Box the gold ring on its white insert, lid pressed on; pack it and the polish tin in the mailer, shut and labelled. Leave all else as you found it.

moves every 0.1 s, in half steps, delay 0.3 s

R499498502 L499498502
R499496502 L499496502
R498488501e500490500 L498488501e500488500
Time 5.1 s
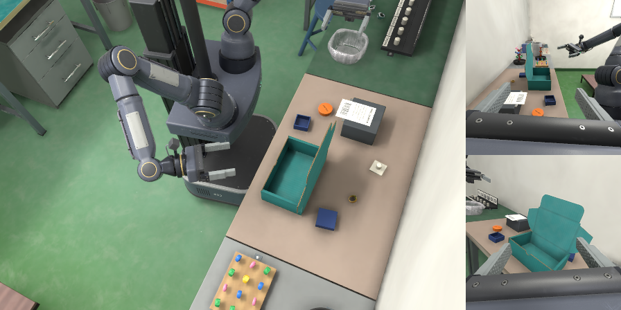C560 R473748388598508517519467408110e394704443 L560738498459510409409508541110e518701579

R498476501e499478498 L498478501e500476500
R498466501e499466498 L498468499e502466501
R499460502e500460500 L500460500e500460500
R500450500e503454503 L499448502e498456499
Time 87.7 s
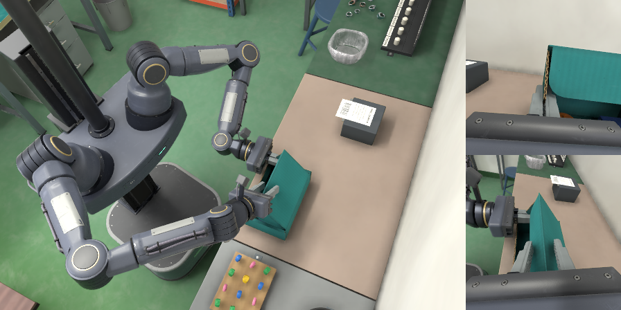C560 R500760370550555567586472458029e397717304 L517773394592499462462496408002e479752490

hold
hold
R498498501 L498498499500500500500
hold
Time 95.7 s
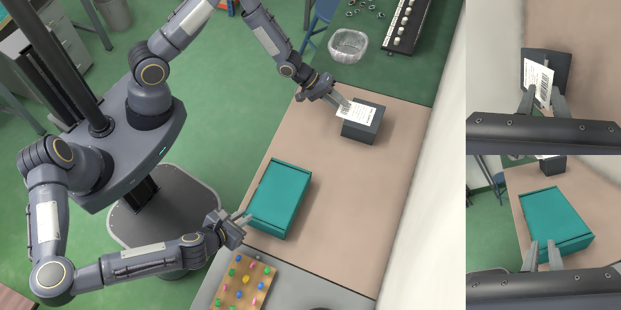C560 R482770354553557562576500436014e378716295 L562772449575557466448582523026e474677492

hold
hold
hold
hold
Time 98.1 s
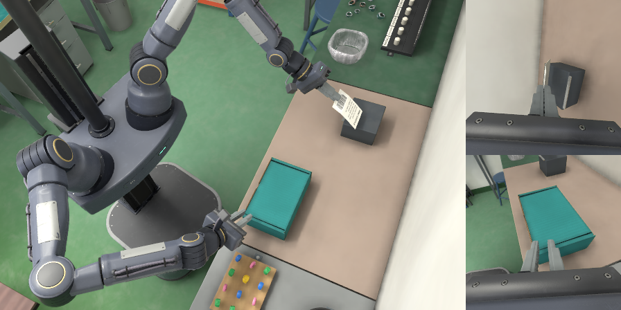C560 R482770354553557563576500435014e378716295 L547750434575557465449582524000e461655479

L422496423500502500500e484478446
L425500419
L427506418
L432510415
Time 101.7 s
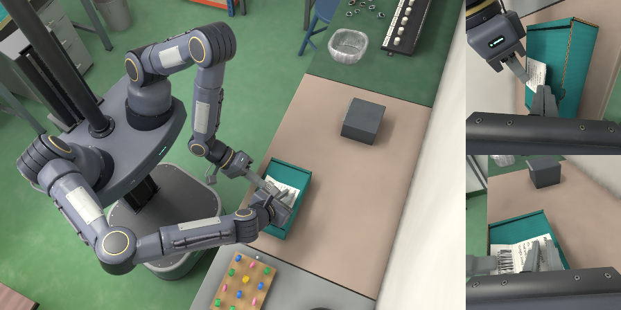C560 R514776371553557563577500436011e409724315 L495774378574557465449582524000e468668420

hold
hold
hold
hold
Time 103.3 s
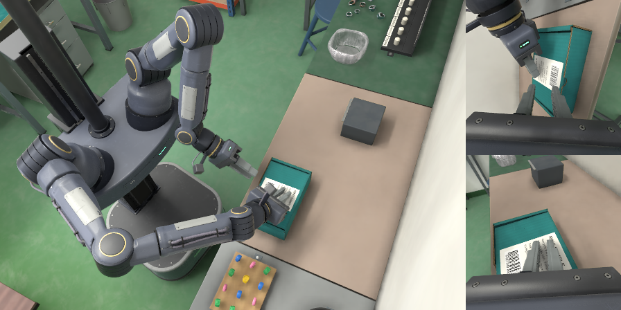C560 R507775375553557563576500436011e405721310 L486761382574557465449582524041e459655429

R498502499 L498496501
R498490499
R481482509
R449482526
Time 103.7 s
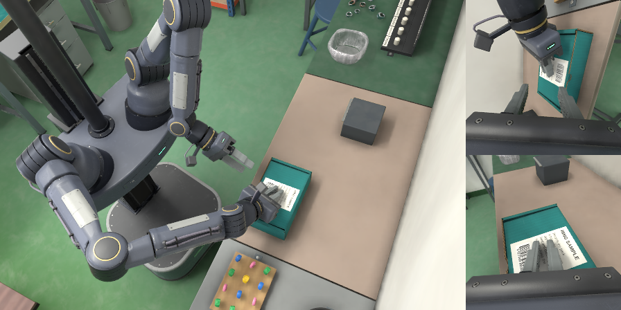C560 R506777375554557563576499435011e404722310 L483755384574557465449582524050e456651432

R443498526
R467518514
R493524504
R499516502
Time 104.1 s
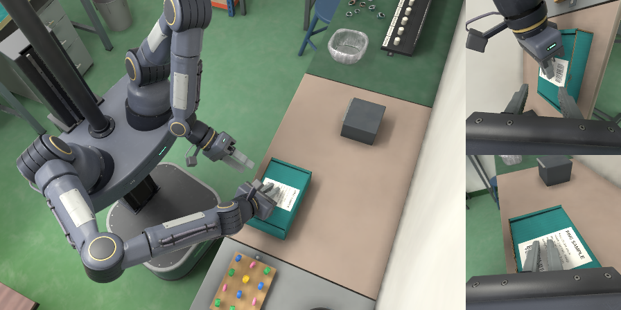C560 R499774378553557562576500435011e401715307 L484756383574557465449582524050e456651432

R498510501
hold
hold
hold
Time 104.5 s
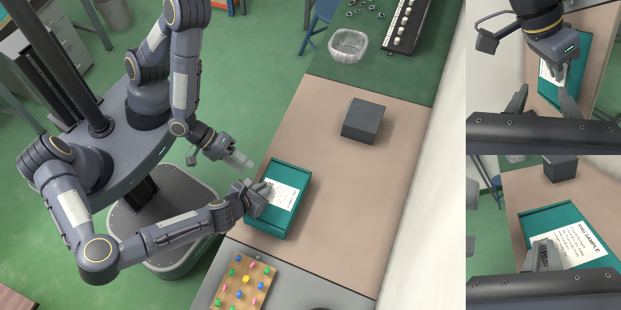C560 R497777379554557563576499435011e401717307 L483756383574557465449582524050e456651432

hold
R485476486499500504539e486486490
R471444469
R460428456
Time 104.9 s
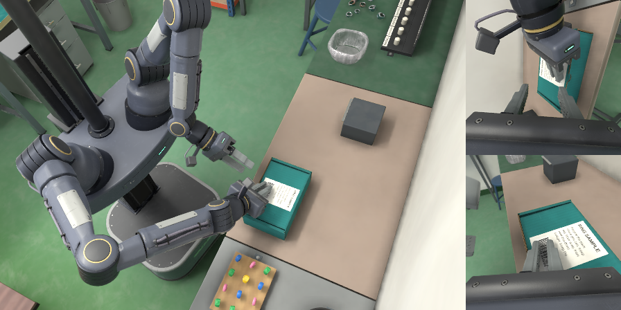C560 R497777379554556563576499435011e401718307 L483756383574557465449582524050e456651432

R450436447
R448442440
R451446443e433480471
R468466466
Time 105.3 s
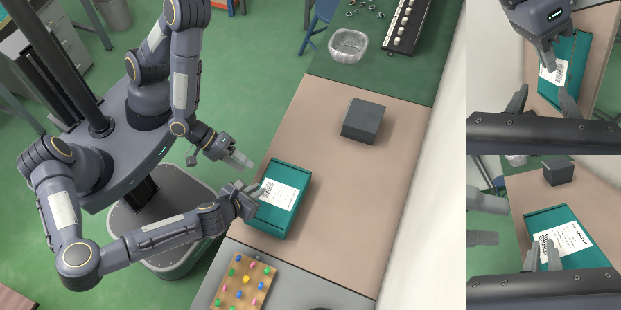C560 R488763368553558562576500435029e390708301 L483756383574557465449582524050e456651432

R488488491
hold
hold
hold
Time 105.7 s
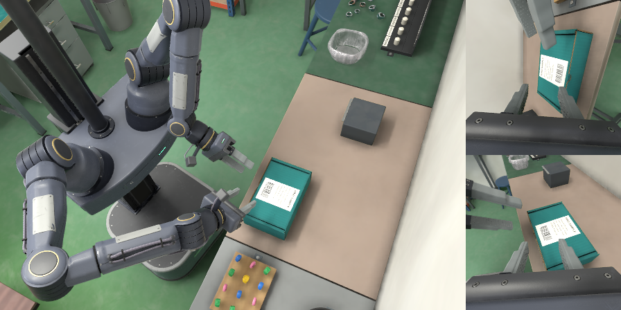C560 R482757362553557563576500435050e380705297 L483756383574557465449582524050e456651432

hold
hold
hold
hold
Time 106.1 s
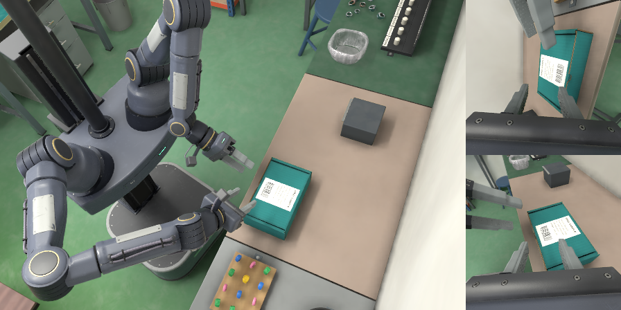C560 R482757362553557563576500435050e381705297 L483756383574557465449582524050e456651432

hold
hold
hold
hold
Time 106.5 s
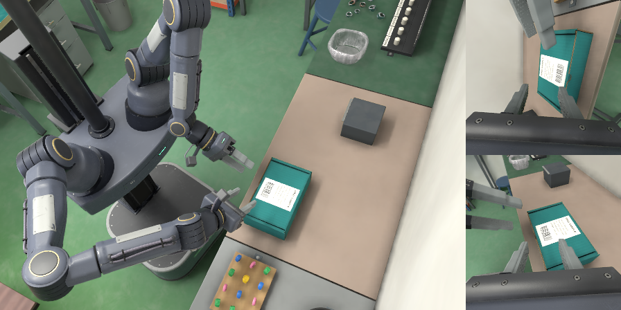C560 R482757362553557563576500435050e381705297 L483756383574557465449582524050e456651432

done
